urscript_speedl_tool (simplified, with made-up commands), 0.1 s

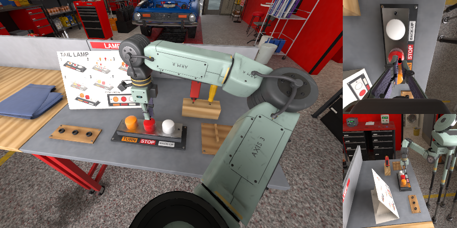R -95 374 371, 0 100 0, -14 0 -99, 8. Base. Head 8 45. Camera 510, 0 71 71, 100 0 0

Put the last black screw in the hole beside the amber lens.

speedl(in_tool([-0.221, -0.019, 0.015, 0.00, 0.00, 0.00]), a=5)
rq_move(255)
set_base([0.000, 0.000, 0.00])
set_head([0.00, 0.00])
